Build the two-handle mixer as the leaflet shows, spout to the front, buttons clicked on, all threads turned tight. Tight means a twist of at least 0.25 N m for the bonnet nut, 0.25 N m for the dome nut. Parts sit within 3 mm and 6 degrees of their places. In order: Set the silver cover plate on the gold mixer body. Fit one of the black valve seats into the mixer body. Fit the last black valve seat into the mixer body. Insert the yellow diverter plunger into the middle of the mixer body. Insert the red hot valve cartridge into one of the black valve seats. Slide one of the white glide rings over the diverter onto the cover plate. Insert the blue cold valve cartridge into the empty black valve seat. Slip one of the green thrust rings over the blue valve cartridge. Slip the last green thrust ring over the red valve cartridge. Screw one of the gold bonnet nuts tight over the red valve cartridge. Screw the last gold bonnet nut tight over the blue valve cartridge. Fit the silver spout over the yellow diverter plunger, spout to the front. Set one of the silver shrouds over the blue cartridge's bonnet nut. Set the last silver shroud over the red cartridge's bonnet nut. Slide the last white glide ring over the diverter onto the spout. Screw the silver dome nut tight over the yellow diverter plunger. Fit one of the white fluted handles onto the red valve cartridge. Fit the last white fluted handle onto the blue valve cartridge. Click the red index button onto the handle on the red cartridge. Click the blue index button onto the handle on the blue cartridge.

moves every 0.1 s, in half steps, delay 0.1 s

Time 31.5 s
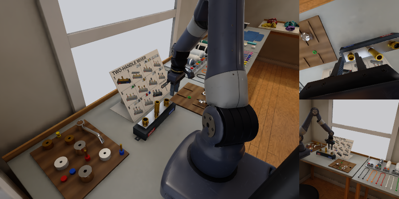C537 R539626431500600500442500419036e548502379

R579514574
R579514572
R577516572
R579518574
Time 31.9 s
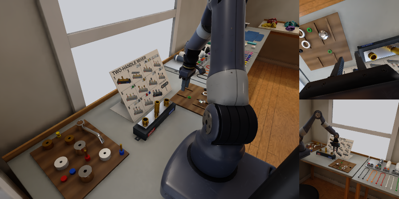C537 R557629448500600499442499419036e556509390

R577522572
R576524570
R576524570
R576526570
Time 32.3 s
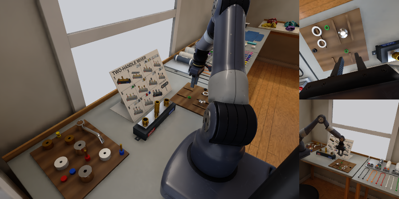C537 R574634464500600499442499419036e565521400

R574532571
R572534567
R572540567
R568542562502502500500
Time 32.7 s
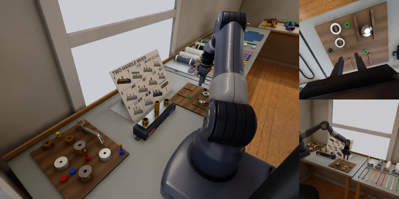C537 R591641480500600499442499419036e574538410

R555544551
R540544540
R524538525
R511526512
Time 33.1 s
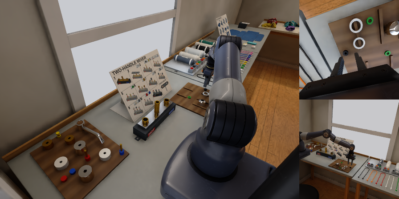C537 R603651491500600499441499419036e581560416

R503512503
hold
hold
hold
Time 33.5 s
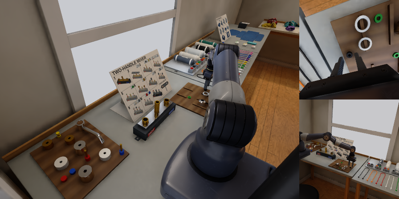C537 R605655493500600500441500419036e582566417

hold
hold
R497496497
hold
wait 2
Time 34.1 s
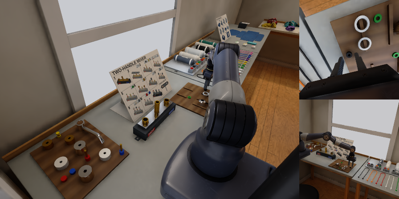C537 R605654493500600500441500419036e582565417

R500510498
R500518498
R500520498
R500516498
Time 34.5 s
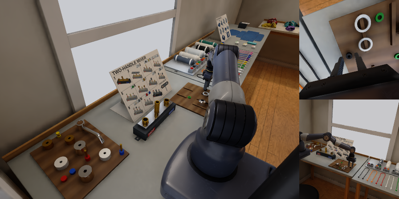C537 R605657493500600500441500419036e582567417

R500512498
R500506500
hold
R498500499
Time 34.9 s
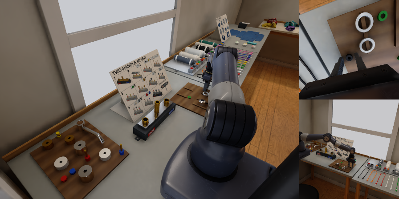C537 R605659493500600500441500419036e582569418

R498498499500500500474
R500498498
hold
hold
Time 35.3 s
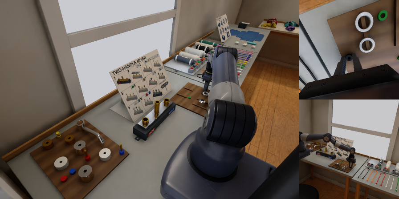C537 R605660493500600500441500419021e582570418

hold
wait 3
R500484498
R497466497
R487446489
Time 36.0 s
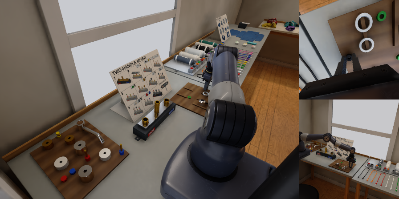C537 R605657493500600500441500419020e582569417

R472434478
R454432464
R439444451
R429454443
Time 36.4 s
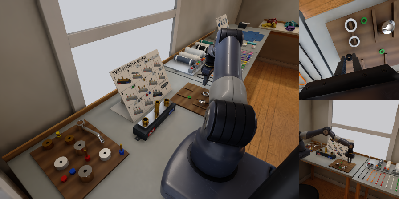C537 R597644487500600500441500419021e579551414

R424462440
R422468441
R422472439
R421474437
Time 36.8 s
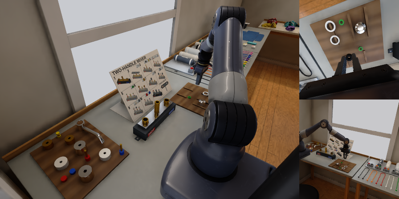C537 R580637474500600500441500419020e570531407

R422478439
R422482439
R421486437
R419488437
